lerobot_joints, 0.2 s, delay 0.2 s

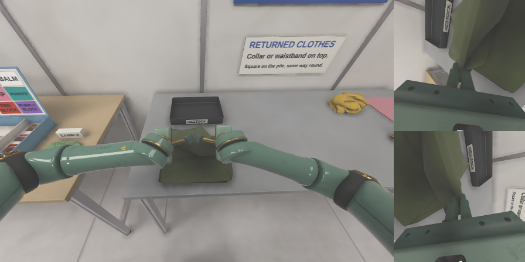R joints 57 27 -70 115 46 -107 14, 532 -83 143, 73 3 -68, 68 3 73, 7. L joints 69 33 -84 118 52 -106 29, 521 106 140, 73 2 -69, -69 -3 -73, 9. Torso joints 334. Base. Head 0 45. Camera 149 0 572, 71 0 -71, 0 -100 0
{"right_j1.pos": 56.8, "right_j2.pos": 27.4, "right_j3.pos": -69.5, "right_j4.pos": 114.9, "right_j5.pos": 46.3, "right_j6.pos": -106.6, "right_j7.pos": 13.6, "right_grip.pos": 7, "left_j1.pos": 68.7, "left_j2.pos": 32.8, "left_j3.pos": -84.0, "left_j4.pos": 118.0, "left_j5.pos": 52.0, "left_j6.pos": -106.5, "left_j7.pos": 29.0, "left_grip.pos": 8, "t1.pos": 333.8, "forward.pos": 0.0, "left.pos": 0.0, "turn_left.pos": 0.0, "pan.pos": 0.0, "tilt.pos": 45.0}

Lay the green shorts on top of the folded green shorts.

{"right_j1.pos": 52.1, "right_j2.pos": 29.0, "right_j3.pos": -73.0, "right_j4.pos": 118.6, "right_j5.pos": 37.8, "right_j6.pos": -106.2, "right_j7.pos": 17.0, "right_grip.pos": 3, "left_j1.pos": 63.9, "left_j2.pos": 33.0, "left_j3.pos": -87.1, "left_j4.pos": 121.4, "left_j5.pos": 44.4, "left_j6.pos": -109.4, "left_j7.pos": 33.8, "left_grip.pos": 4, "t1.pos": 333.9, "forward.pos": 0.0, "left.pos": 0.0, "turn_left.pos": 0.0, "pan.pos": -0.2, "tilt.pos": 45.0}
